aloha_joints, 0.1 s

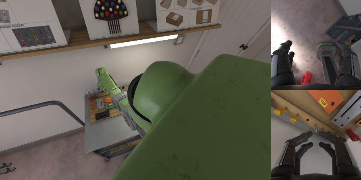R joints 27 29 20 46 158 94 42, 636 -454 910, 29 -4 -96, 14 99 0, 16, tips 18 -16 146, 18 16 146, -18 16 146, -18 -16 146. L joints 9 17 60 34 57 -145 138, 595 283 1053, 0 0 -100, 0 -100 0, 126, tips 18 74 147, 18 -74 147, -18 -74 147, -18 74 147. Torso joints 806. Base. Head -61 51. Camera 71 -68 1648, 30 -55 -78, -88 -48 0
[0.165, 0.299, 1.046, 0.597, 1.003, -2.524, 2.409, 1.00, 0.018, 0.074, 0.147, 0.018, -0.074, 0.147, -0.018, -0.074, 0.147, -0.018, 0.074, 0.147, 0.473, 0.508, 0.348, 0.799, 2.750, 1.641, 0.738, 0.13, 0.018, -0.016, 0.146, 0.018, 0.016, 0.146, -0.018, 0.016, 0.146, -0.018, -0.016, 0.146, 0.806, 0.000, 0.000, 0.000, -1.069, 0.888]

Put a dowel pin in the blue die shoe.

[0.165, 0.299, 1.045, 0.597, 1.003, -2.524, 2.408, 1.00, 0.018, 0.074, 0.147, 0.018, -0.074, 0.147, -0.018, -0.074, 0.147, -0.018, 0.074, 0.147, 0.473, 0.531, 0.308, 0.771, 2.774, 1.583, 0.758, 0.13, 0.018, -0.016, 0.147, 0.018, 0.016, 0.146, -0.018, 0.016, 0.146, -0.018, -0.016, 0.146, 0.806, 0.000, 0.000, 0.000, -1.069, 0.888]
